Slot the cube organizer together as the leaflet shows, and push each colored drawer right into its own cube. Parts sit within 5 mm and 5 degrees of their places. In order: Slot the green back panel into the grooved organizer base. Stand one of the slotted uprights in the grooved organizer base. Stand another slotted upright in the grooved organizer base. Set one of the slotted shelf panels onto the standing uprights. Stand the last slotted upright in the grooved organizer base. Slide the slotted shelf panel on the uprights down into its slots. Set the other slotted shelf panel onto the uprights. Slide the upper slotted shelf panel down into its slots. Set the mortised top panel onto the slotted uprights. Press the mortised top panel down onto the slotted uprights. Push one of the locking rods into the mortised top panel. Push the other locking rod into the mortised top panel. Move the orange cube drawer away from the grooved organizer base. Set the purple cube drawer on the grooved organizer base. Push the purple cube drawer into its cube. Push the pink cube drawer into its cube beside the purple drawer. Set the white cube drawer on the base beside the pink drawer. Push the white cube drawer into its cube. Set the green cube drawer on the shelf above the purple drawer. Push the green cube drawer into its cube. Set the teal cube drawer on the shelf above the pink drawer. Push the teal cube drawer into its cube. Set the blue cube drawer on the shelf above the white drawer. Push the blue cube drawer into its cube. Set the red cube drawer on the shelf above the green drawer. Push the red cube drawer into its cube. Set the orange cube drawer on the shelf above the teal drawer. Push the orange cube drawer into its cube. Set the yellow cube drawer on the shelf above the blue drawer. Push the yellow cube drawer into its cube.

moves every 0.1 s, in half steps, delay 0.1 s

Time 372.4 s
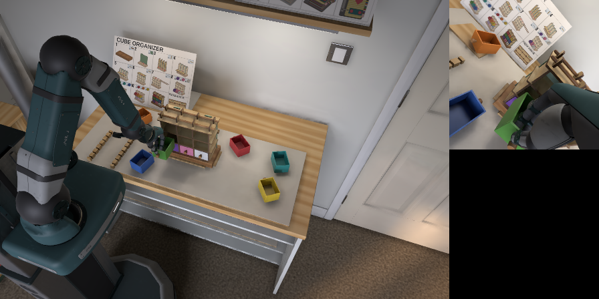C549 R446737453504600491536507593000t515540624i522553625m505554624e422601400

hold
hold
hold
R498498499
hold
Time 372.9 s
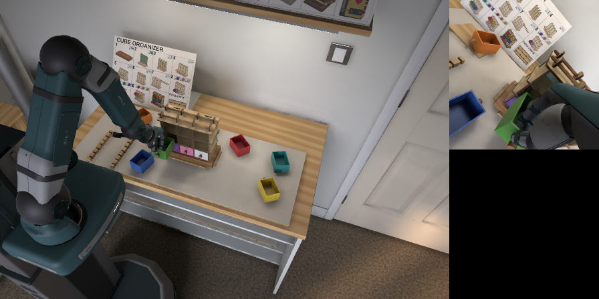C549 R446737453504600491536507593000t515540624i522553625m505554624e422601400

hold
R501500498t502512496i499493497
R501498498
R501498498
hold
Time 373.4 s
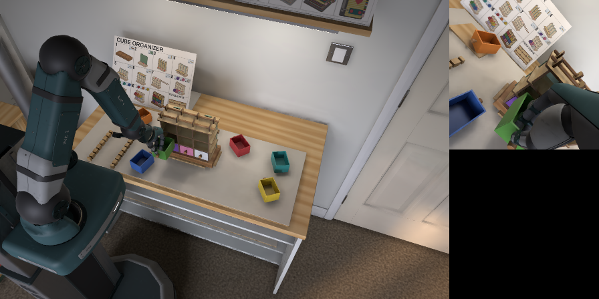C549 R446737452504600491536507593000t515540624i521553625m505554624e422601399

hold
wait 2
R503504512504498498500
R504506524506498495500
R506506528505498496500
R508502526
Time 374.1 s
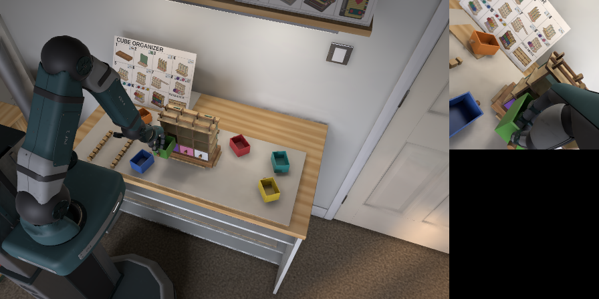C549 R447738456506600494535504594000t515540624i521553625m505554624e423602402

R509502525504500498500
R510502523505500496500
R510504523508500496500
R508506519511500496500
R504504511508500496500
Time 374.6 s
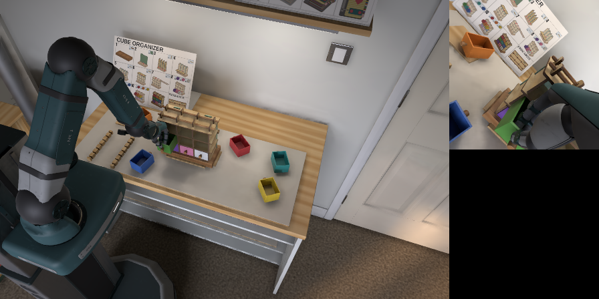C549 R449739462508600497534500594000t515540624i521553625m505554624e424605404

hold
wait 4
R501500498
hold
hold
hold
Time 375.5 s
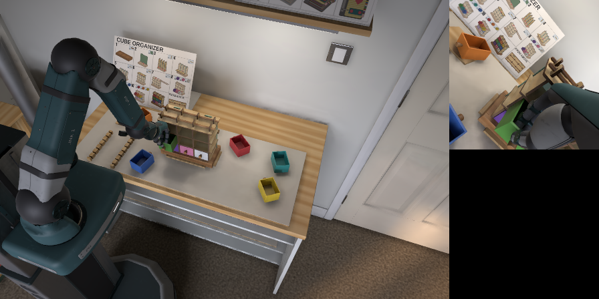C549 R450739463509600501534496594000t515540624i521553625m505554624e424606405

Rt501506498i500496499m500497499
Rt501500500i500499500m500499500
Rt500498500i500502500m500502500
Rt500496500i500504500m500504500
Rt500496500i500505500m500505500
Rm500503500
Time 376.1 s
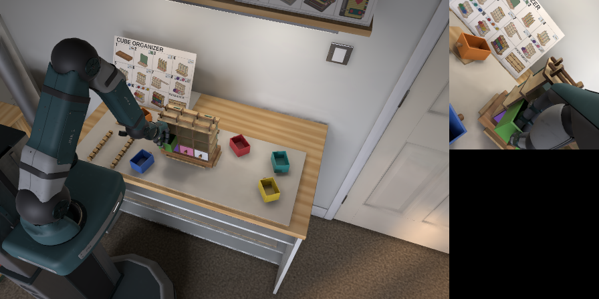C549 R450739463509600501534496594007t515536624i521557625m505557625e424606405

hold
hold
R499490494
R495470486
R485462463499502502500
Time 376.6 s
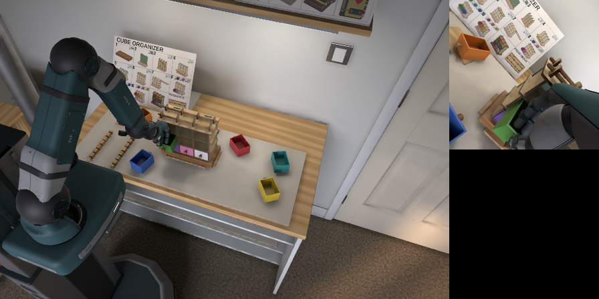C549 R450737462509600501534496594010t516534624i521559625m505558624e423604403

R472474435496504505500m500501500
R468506430499506504500t500499500i500501500m499502501
R476542446
R488574470502502501500
R496594489503502500500
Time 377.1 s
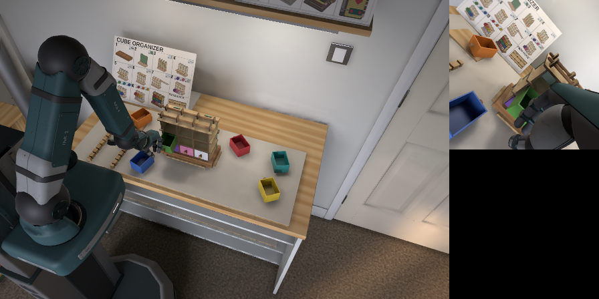C549 R443742448507600501538497593012t516533624i521560625m504560625e424604403

R498582496
R498542499503500500500
Ri500501500
Rm500501500
hold
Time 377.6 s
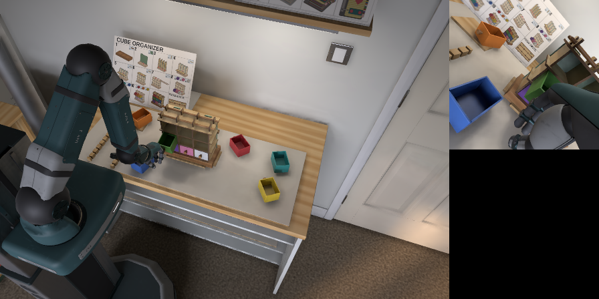C549 R443752448507600502538495592012t516533624i522561625m504560625e428613412

R502500507504500498500
R505496516511500496500
R508490526512500494500
R509484530511500496500
R510482533508500496500
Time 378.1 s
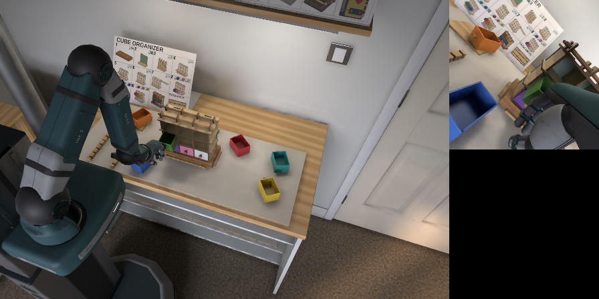C549 R444751452510599509538488592012t516533624i522561625m504560625e428614413

R510484533508500496500m500501500
R511490531508500496500
R511494534508500496500
R511496531507500498500
R507496523506500499500
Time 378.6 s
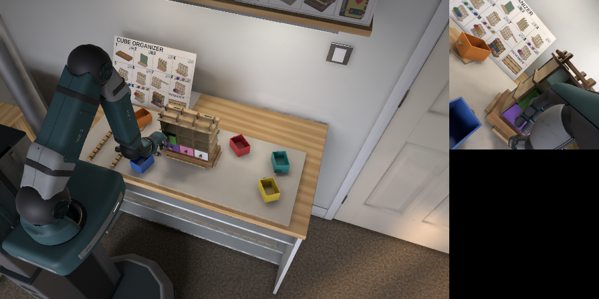C549 R448748462513598517537480591013t516533624i522561625m504561625e428615413

R505496514504500498500
R502498507
hold
hold
hold
R493480477488500506500t500497500i500502500m500502500
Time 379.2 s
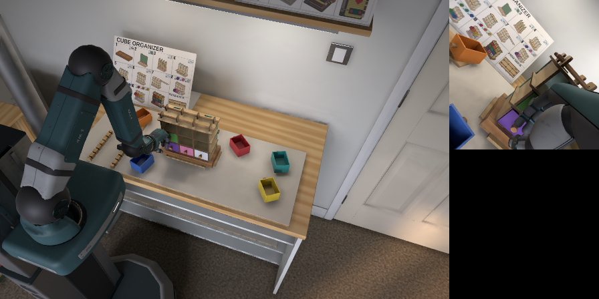C549 R448747464514597518537478590013t516533624i522561625m504561625e428615414

R486464459477500510500
R489470466481500508500m500502500
R494488485
hold
hold
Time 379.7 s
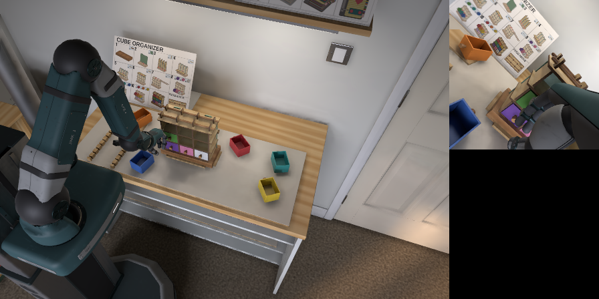C549 R446742457509599507538490592018t515530624i522563625m504563625e425607407

B501500500
B507500500
B519500500
B533500500
B545500500
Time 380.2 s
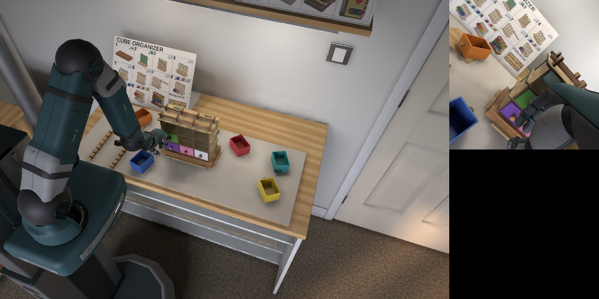C549 R450742456509599507538490592018t515530624i522563625m504563625e432607404

B554500500
B560500500
B563500500
B563500500
B559500500
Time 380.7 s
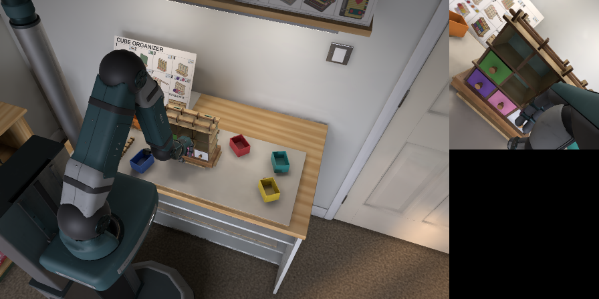C549 R479742446509599507538490592018t515530624i522563625m504563625e461607394

B551500499
B542500499
B530500500
B516500500
hold
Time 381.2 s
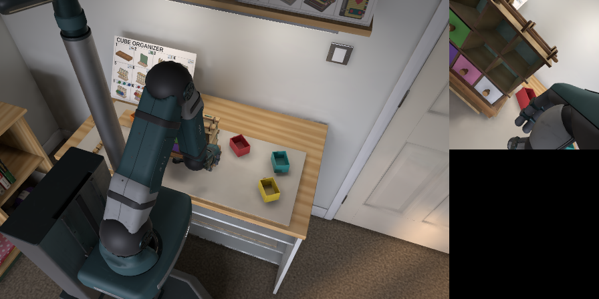C549 R501742438509599507538490592018t515530624i522563625m504563625e479607387

hold
hold
hold
hold
hold
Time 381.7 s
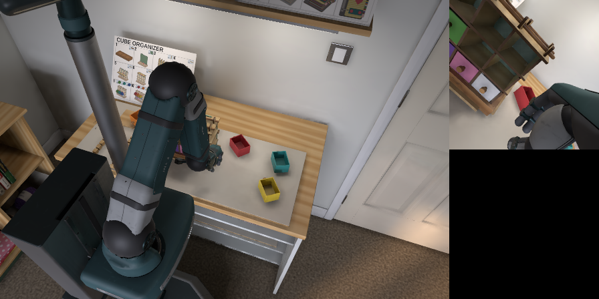C549 R501742438509599507538490592018t515530624i522563625m504563625e479607387

hold
hold
R530502513501526518500
R559506525501554538500
R575508530502566547500
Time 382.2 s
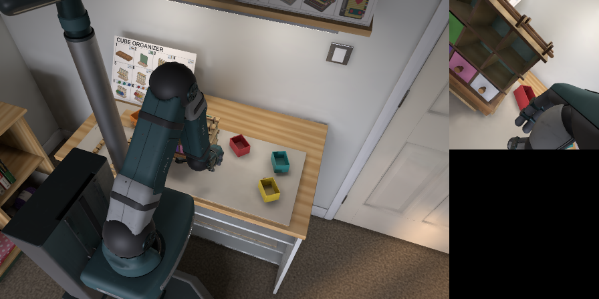C549 R504743440501600507550493587018t515530624i522563625m504563625e482608387

R576508529501566544500
R573506526502566542500
R573508526502566540500
R573508526502568537500
R574508525502568537500
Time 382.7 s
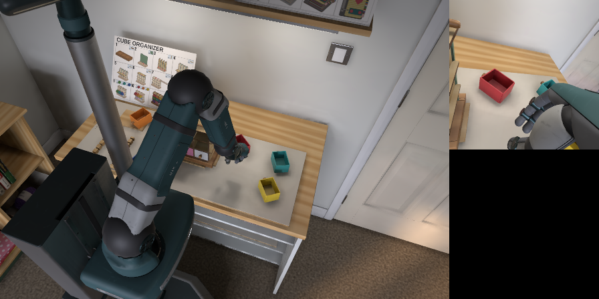C549 R520745447471594517586518548018t515530624i522563625m504563625e489613388

R573508524501568534500
R570508524501566531500
R570508524499566530500
R569508526498568529500
R569508526496568528500
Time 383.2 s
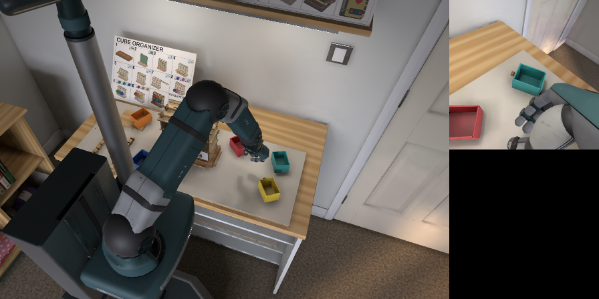C549 R538747455460583540588546492018t515530624i522563625m504563625e498622390

R568508527495568526500
R565508527494566524500
R565508527494568521500
R565508527492568519500
R561508529491566518500
